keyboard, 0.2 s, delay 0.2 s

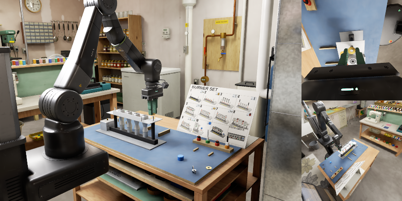R 3 337 1213, 0 100 0, -66 0 -75, 22. Base. Camera 524, 0 22 97, 100 2 0

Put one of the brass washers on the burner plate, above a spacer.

> a1 f3 w1 x4
